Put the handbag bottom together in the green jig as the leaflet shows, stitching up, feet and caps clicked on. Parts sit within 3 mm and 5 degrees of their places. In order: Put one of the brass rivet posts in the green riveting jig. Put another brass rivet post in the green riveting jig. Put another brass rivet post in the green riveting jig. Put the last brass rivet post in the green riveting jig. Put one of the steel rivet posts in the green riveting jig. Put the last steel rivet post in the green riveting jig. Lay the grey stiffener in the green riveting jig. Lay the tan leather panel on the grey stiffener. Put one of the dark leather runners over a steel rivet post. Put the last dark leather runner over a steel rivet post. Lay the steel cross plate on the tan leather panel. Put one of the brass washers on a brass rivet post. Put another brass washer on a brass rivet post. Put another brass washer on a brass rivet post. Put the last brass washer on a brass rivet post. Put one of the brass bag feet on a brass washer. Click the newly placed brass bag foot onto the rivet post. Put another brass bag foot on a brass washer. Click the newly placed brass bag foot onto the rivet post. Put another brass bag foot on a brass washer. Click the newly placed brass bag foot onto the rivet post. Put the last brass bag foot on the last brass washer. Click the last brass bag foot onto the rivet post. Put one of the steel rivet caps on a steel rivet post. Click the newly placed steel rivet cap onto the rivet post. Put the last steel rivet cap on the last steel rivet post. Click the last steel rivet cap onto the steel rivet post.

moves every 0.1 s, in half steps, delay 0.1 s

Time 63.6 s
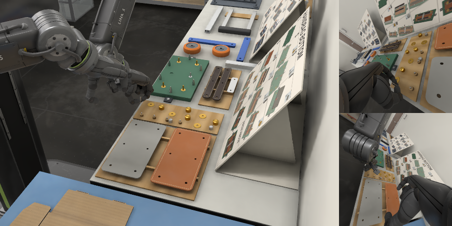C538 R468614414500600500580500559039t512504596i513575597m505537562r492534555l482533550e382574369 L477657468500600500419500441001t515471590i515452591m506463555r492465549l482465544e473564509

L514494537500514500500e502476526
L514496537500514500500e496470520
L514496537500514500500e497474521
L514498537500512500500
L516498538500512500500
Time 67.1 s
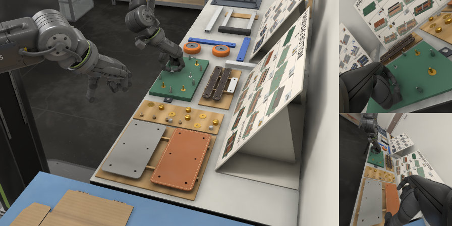C538 R468614414500600500580500559039t512504596i513575597m505537562r492534555l482533550e382574369 L499661515500600500400500506000t514470591i515452592m506463556r492465551l482466546e475576581

hold
hold
L498500499
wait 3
L497502501
L495506502e501512503
L495506502e500516509
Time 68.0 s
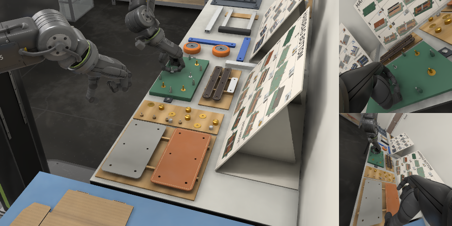C538 R468614415500600500580500559039t512504596i513575597m505537562r492534555l482533550e382574369 L499662515500600500400500506000t514470591i515452592m506463556r492465551l482466546e475576580

L496506500e500520509
hold
hold
L499500502
hold
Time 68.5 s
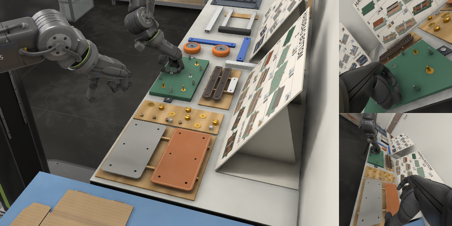C538 R468614415500600500580500559039t512504596i513575597m505537562r492534555l482533550e382574369 L499663515500600500400500506000t514470591i515452592m506463556r492465551l482466546e475579581

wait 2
L499500502t501498499i500502499e498512508
Lt500499500i500501500e497516510
Lt500501500i500499500
Lt500502500i500498500
Lt500503500i500497500
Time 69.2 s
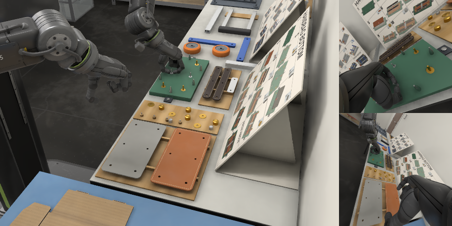C538 R468614415500600500580500559039t512504596i513575597m505537562r492534555l482533550e382574369 L499663515500600500400500506001t514471591i515451592m506463556r492465551l482466546e475581583

Lt500507501i499493500m500500502r500500502l500500501
Lt500506500m500500504r500501503
Lm500500505r500502503l500500501
Lr500501503l500500501
Ll500500501
